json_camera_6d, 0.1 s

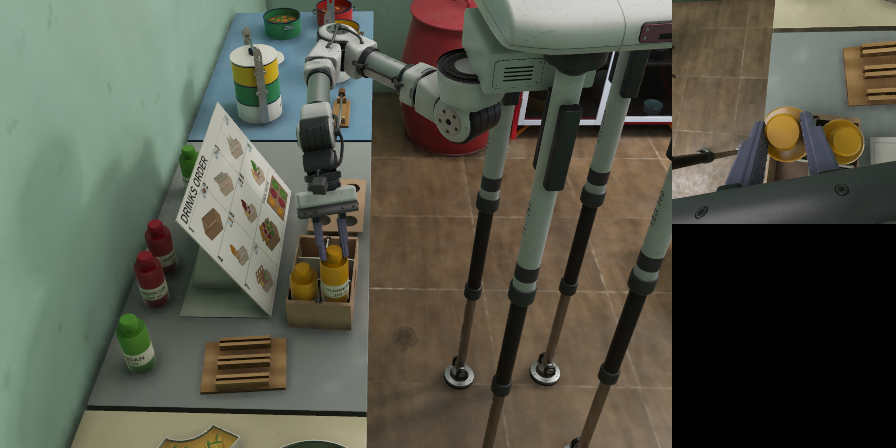R -5 54 1296, 14 99 10, -98 16 -14, 31. Base. Camera 1065, -3 -76 -65
{"arm": {"position": [-0.005, 0.054, 1.296], "rotation": [0.156, 0.074, -0.985, -0.977, 0.155, -0.143], "gripper": 0.031}, "base": [0.000, 0.000, 0.000]}

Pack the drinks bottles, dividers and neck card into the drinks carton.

{"arm": {"position": [-0.004, 0.073, 1.312], "rotation": [0.156, 0.075, -0.985, -0.977, 0.156, -0.143], "gripper": 0.022}, "base": [0.000, 0.000, 0.000]}
